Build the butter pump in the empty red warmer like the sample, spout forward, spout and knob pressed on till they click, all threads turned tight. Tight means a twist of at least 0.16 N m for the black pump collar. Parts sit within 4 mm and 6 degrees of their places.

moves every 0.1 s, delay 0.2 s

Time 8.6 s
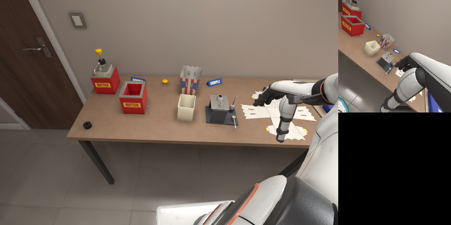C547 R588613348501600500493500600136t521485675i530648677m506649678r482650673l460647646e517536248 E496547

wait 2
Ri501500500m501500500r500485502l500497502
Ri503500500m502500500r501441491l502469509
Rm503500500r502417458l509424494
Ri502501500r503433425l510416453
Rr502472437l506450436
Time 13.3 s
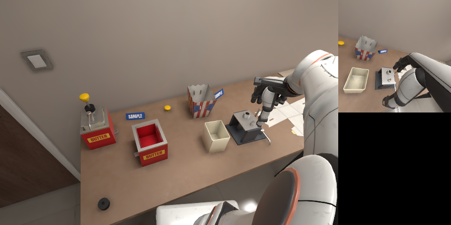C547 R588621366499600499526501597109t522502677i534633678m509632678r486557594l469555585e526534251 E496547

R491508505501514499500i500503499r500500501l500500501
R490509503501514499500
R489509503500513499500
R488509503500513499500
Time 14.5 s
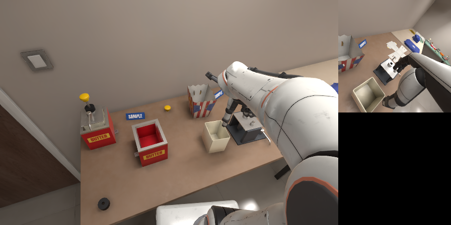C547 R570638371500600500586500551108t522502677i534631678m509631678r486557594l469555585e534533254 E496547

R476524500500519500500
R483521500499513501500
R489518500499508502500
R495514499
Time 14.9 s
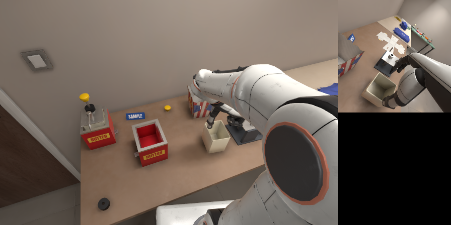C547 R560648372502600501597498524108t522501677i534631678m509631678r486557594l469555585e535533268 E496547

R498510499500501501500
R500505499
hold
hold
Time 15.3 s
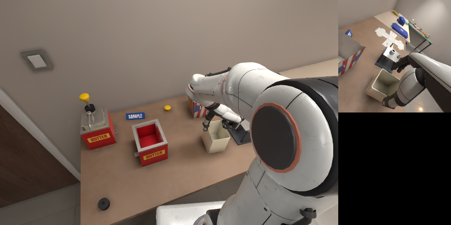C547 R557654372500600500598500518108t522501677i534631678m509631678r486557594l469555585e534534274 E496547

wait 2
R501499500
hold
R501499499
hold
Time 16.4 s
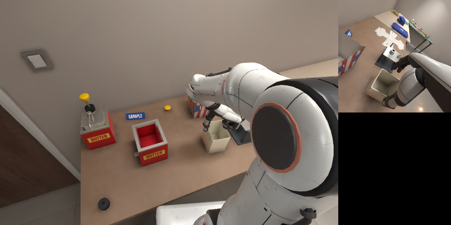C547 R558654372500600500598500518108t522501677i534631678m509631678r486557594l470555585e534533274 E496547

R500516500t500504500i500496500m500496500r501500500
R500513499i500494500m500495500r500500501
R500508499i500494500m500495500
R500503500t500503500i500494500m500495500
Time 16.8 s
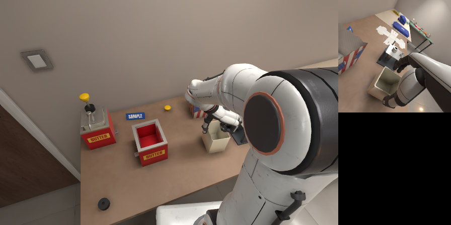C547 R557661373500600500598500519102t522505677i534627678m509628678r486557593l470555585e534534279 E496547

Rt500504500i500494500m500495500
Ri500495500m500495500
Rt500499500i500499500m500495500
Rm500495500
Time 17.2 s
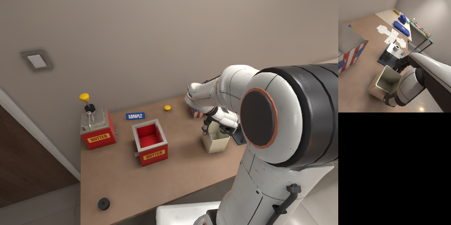C547 R557663373500600500598500519089t522509677i534619678m509621678r486557594l470555585e533535281 E496547

R501500499t500504500i500498500m500499500r500500499l500500499
Rt500511500i500495500m500498499r500500496l500500497
Rt500516500i500494500m500497499l501500496
Rt500513500m500495499r500500496l501501496
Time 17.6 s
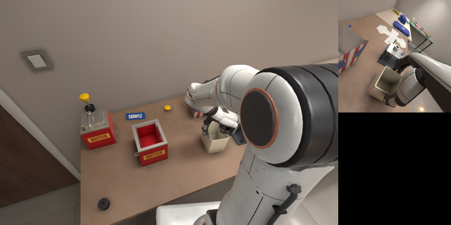C547 R557663373500600500598500519088t522508677i534618678m509617678r486557594l470555585e534535281 E496547

Rt500513499i499493499m500493499r500500496l501501496
R500498500r500500496l501501496
R499492499i499492500r500501496l500501497
R496485499500499500500t501513500i500493500m500494499r500501496l500501497
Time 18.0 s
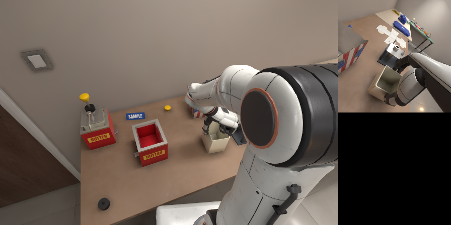C547 R557663373500600500598500519085t521511677i534618678m509618678r486557589l470556580e534535281 E496547

R488480498
R479477498500498500500r499501496l500501497
R469474497500497500500
R463471496500497500500
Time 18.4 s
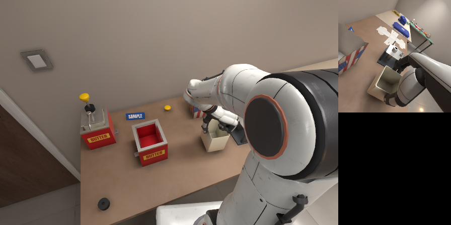C547 R554658372500600500598500519085t521511677i534617678m509618678r486558584l470558576e533534277 E496547

R459468495500496500500i499493500r500502498l500501498
R456466495499496501500
R454465495499495501500
R454466495499495501500
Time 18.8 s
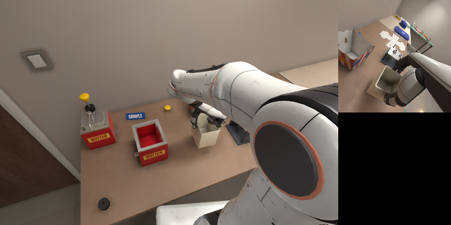C547 R539645371501600501597498524085t521511677i534617678m509618678r486559580l469559573e534533270 E496547

R452467495499496502500
R451470495499496502500
R449476495499496501500
R446481494499497501500
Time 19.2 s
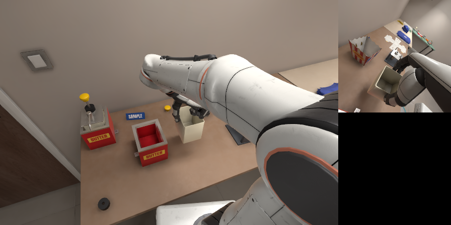C547 R518630369501600501595499530085t521511677i534617678m509618678r486560579l469559572e534533267 E496547

R446488492
R448492491
R456496492
R466499493
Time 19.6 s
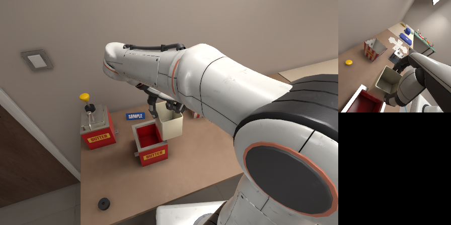C547 R498622367501600501594499533085t521511677i534617678m509618678r486560579l469559572e529533272 E496547

R476502495499501501500
R484505496
R493507498
R499507499
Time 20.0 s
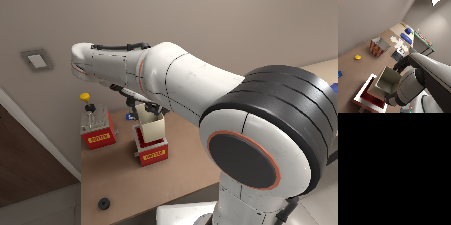C547 R479621363501600500594499533085t521511677i534617678m509618678r486560579l469559572e522535277 E496547

Rt502514500r499502500
R501500499500500501500
R501499500
hold
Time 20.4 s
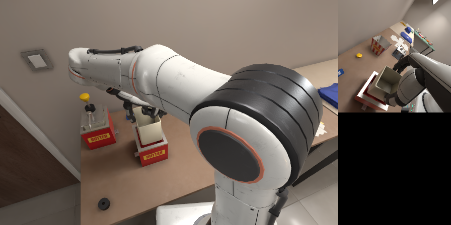C547 R477624362501600500595499533085t522511677i534617678m509618678r486560579l469559572e520535278 E496547

hold
hold
R502498499
hold
hold
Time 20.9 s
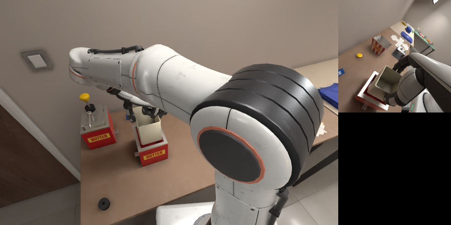C547 R477624363500600500595500533085t522511677i534617678m509618678r485562580l469559572e520535278 E496547

hold
R501505500501499500500
R500513500502499500500
R501524499
R501533499
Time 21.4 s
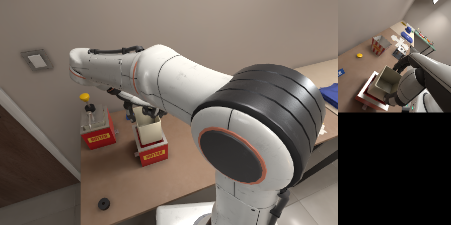C547 R477625363500600500594499533085t522511677i534617678m509618678r485562580l469559572e520535278 E496547

R502539499
R502537499
R502528499
R501519499
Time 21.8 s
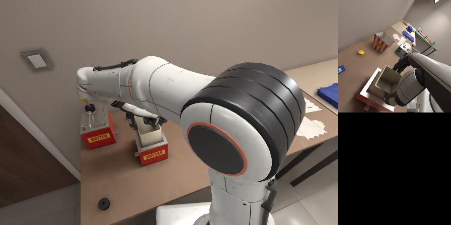C547 R477637363501600501594499533085t522511677i534617678m509618678r485562580l469559572e517537281 E496547

R501511500t500513500
R502507499
hold
R501500499
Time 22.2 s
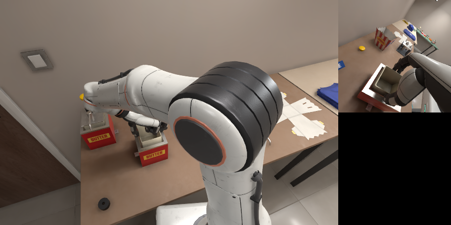C547 R477649363501600501594499533085t522511677i534617678m509618678r485562580l469559572e514538283 E496547

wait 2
R501499500t500510500i500495500m500496500
R501498500t500503500i500498500m500499500
R501491500t500499500i500501500m500501500
R503483500t500499500i500501500m500501500
R512479502t500499500i500502500m500502500
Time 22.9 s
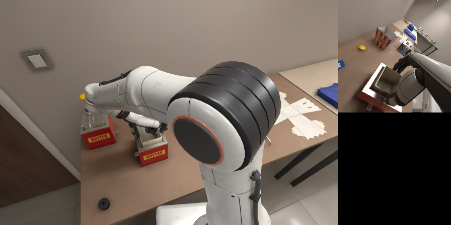C547 R477650363500600501594499533086t522510677i534618678m509618678r485562580l469559572e514538284 E496547

R524481506t499500500i500500499m500497500r501496514l501496513
R539486510500499500500t499501500i500500499m500491500
R548492513500498500500i499500500m500488500
R555496514500498500500i500501501m500488500l501500502
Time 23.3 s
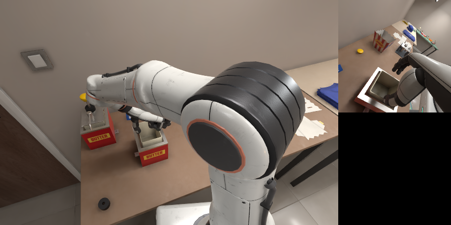C547 R480643364500600502594499533091t522507677i534619678m509619678r485561580l469559572e519536280 E496547

R559498515500497500500t500506500i500496501m500501500
R561500515500497499500t500502500i500497500m500499500
R561501515501497499500t500507500i500493500m500497500
R561502515501497499500t500510500i500489500
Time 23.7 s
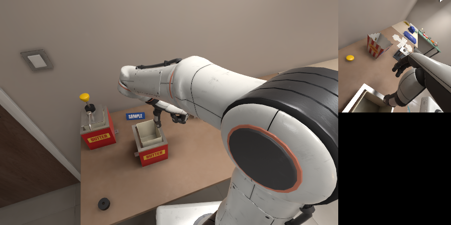C547 R501640370499600501593501536083t521508677i534619678m509606678r486558593l470555585e529534274 E496547

R561502514501496498500t500512500i500488500
R560503515501496498500t500512500i500495500
R560503515501497498500t500501500i500499500m500499500
R561503515501497499500t500504499i500496499m500496499r500500498l500500498
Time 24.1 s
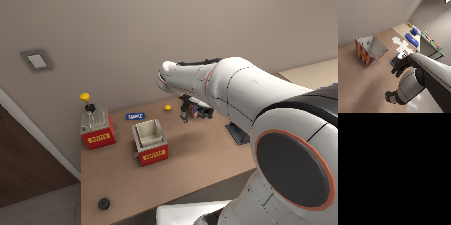C547 R531641377498600500590501543063t521520677i534606678m509604678r486558593l470555584e534533269 E496547

R560503515501497499500t500503500i500498500m501500500r500499500l500500501
R561503516501497498500t500505500m500501500l500500501
R560503516501497498500t500503500i500499500m500500499r500500501l501500500
R560502515501497498500i500501500m500501500l501500500
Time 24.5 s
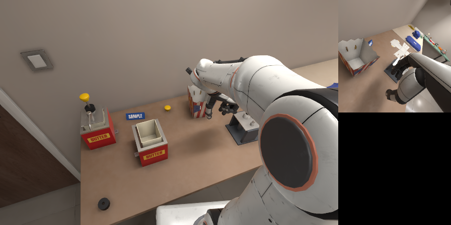C547 R558643384498600500588502548054t521527676i534602678m509601678r486557592l470555584e535533271 E496547

R558501514502498498500i500501500
R550501512502499499500i500501500
R540502509501499499500
R530504507
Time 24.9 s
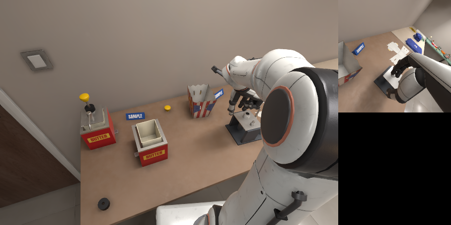C547 R584644390499600500586501552052t522530676i534603678m509603678r486557593l470555585e538534278 E496547

R520506505
R509508503
R503508500
R499506499
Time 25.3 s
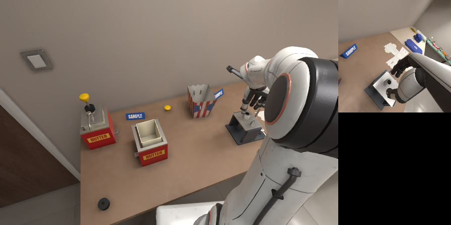C547 R597646394499600500585501553052t522530676i534603678m509603678r486557593l470555585e542536284 E496547

hold
hold
hold
hold
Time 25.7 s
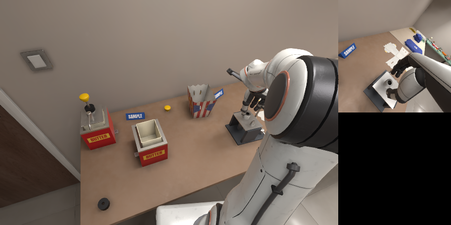C547 R598648394499600500585500553052t522530676i534603678m509603678r486557593l470555585e543536285 E496547

hold
hold
R499499499
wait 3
R501507500t500504500i500495500m500495500
R502514500500499499500
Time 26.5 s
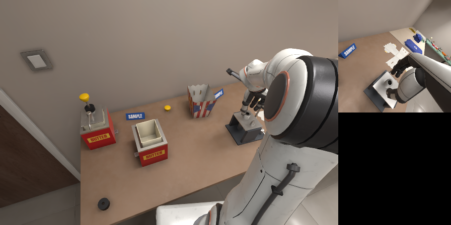C547 R598648394500600500585500552052t522530676i534603678m509603678r486557593l470555585e543536285 E496547

R501519500t500504500i500495500m500495500
R500518499t500503500i500495500m500495500
R500515499t500503500i500495500m500495500
R500509499t500503500i500495500m500495500
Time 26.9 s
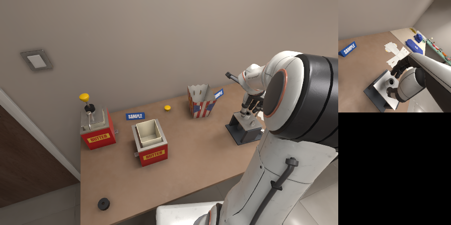C547 R598653394500600500585500553043t522534676i534598678m509598678r486557593l470555585e544537288 E496547

R500504499t499504500i500495500m500495500
Rt499504500i500495500m500495500
Rt500504500i500495500m500495500
Rt500504500i500495500m500495500
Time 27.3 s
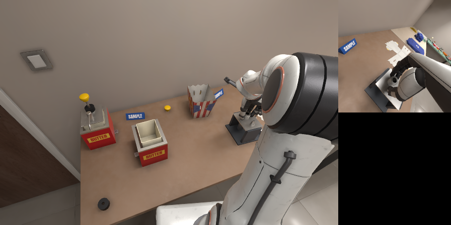C547 R598658394500600500585500553035t522537676i534592678m509593678r486557593l470555585e544538290 E496547

Rt500504500i500499500m500495500
Rt500503499i500498499m500499499
Rt501510497i499495498m499496498r499500497l500501497
Rt501517495i499491497m499493496r500500496l500500496
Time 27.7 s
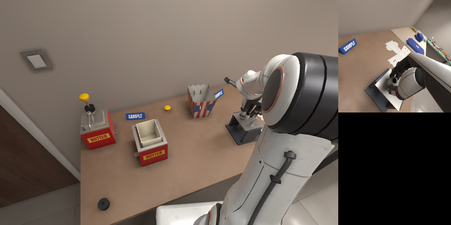C547 R599658394500600500585499553025t521541677i534588678m509587679r486557593l470555585e544538290 E496547

Rr500500496l501500496
Rt501516496i498491498m500492497r500500496l501501496
R500497499t502517496r500500496
R500491499i498491497r500501496l500501497
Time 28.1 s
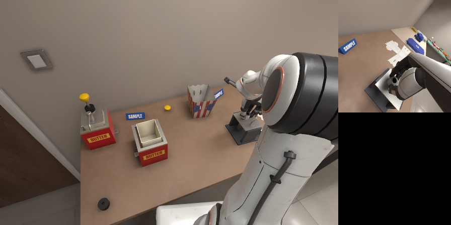C547 R599659394500600500585499553022t521543676i534586678m508586677r486557590l470556581e544538290 E496547

R498484499r500501496l500501497
R488479497t502518495i499490497m500491496r499501496l500501497
R476477494r499501496l500501497
R465478491i498490497l500501497
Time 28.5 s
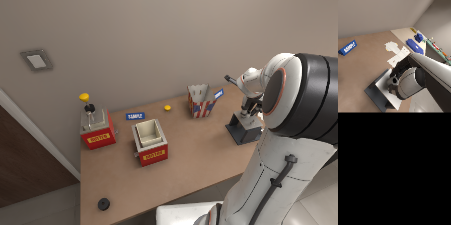C547 R598655394500600501585499553022t521543676i534586678m509586678r486558584l470558576e544537289 E496547

R456480489
R449479488r500502499l500501499
R445479487
R443479486
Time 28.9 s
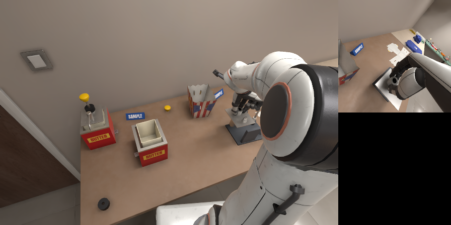C547 R584647391501600501585498553022t521543676i534586678m509586678r486558581l469559573e538534279 E496547

R444479486r499502499
R444478486499499501500
R444478487498498501500
R444478487498498502500
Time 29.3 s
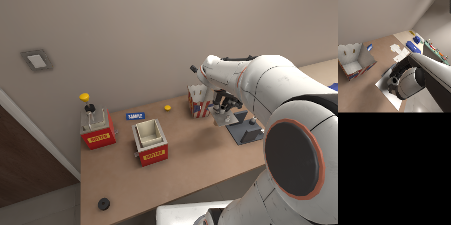C547 R557637385502600502585498553022t521543676i534586678m509586678r485561580l469560573e535533268 E496547

R445479487499498502500
R444478486499497502500
R444477487
R444478487498498502500
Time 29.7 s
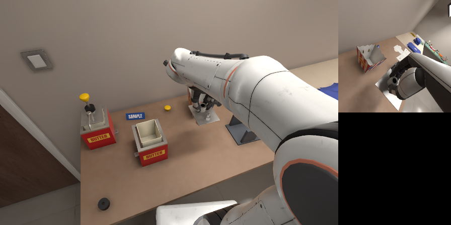C547 R532628379502600502583497555022t521543676i534586678m509586678r485561580l469560572e536533262 E496547

R444480487498497501500
R443481486499497501500
R442483486
R442489487499498502500
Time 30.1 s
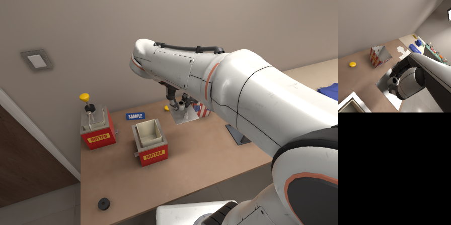C547 R508619373502600501581498558022t521543676i534586678m509586678r485561580l469560572e536533263 E496547

R444498488
R453514490
R464530493499501501500
R480536497
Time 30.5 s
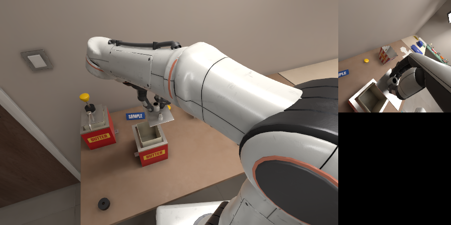C547 R483617368501600502580498559022t521543676i534586678m509586678r485561580l469560572e531533269 E496547

R493534499
R500527500
R501520500
R501512500
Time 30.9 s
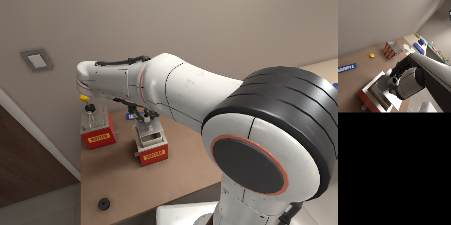C547 R475630367502600501581498559022t521543676i534586678m509586678r485561580l469560572e523535275 E496547

R501508499
R501503499
R501500499
hold
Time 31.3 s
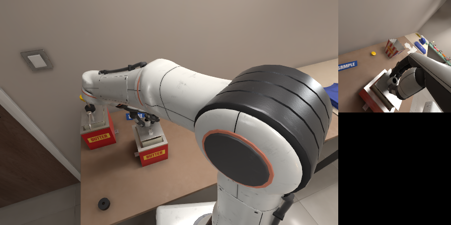C547 R475638367501600501581499559022t521543676i534586678m509586678r485561580l469560572e521535277 E496547

hold
hold
hold
R502498500
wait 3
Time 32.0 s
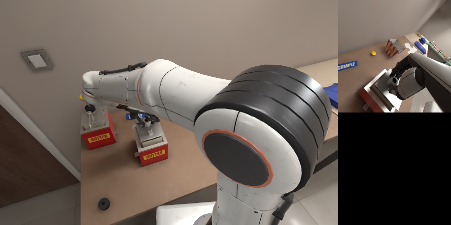C547 R475638367501600501581499559022t521543676i534586678m509586678r485561580l469560572e521535277 E496547

R501499500499500500500
R500501501498501499500
R500502501497501499500
R500503500498501499500
R501504500
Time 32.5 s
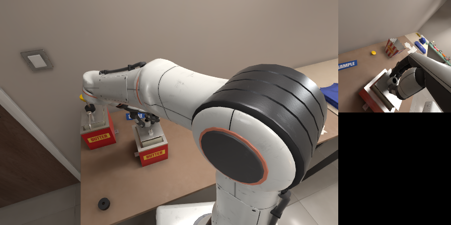C547 R475639367501600499581499558022t521543676i534586678m509586678r485561580l469560572e520535278 E496547

R501504500
R501503499
R501503499
R501503499
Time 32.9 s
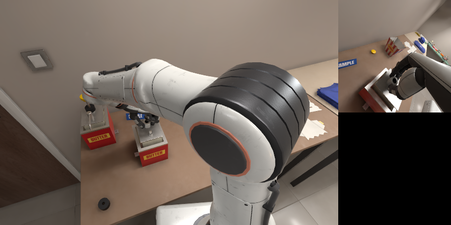C547 R475641367502600497582500558022t521543676i534586678m509586678r485561580l469560572e518536280 E496547

R502503499
hold
R501499499
hold
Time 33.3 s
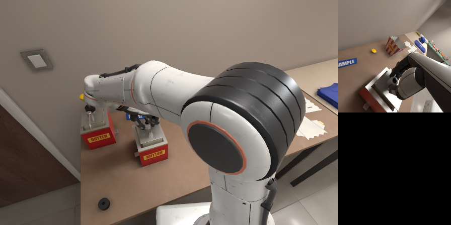C547 R475643367502600498582500557022t521543676i534586678m509586678r485561580l469560572e518536280 E496547

hold
R501500500t501513497i499493498m499494498
Rt500504499i500498499m500498499
Rt500499500i500501500m500501500
R501499500t500499500i500502500m500501500
R501492500t501499500i500502500m500502500
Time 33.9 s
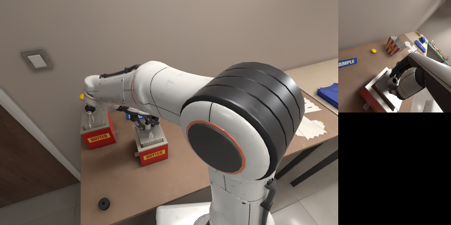C547 R475644367502600498582500557024t521542676i534587678m509587678r485561580l469560572e518536281 E496547

R503483500t501498500i500502500m500502500
R510478502500499500500t500494500i500508500m500508500r500499502l500499502
R520478505t500501500i500497500m500497500r501496514l501496512
R535483509500498500500t500506499i499496499m500496499
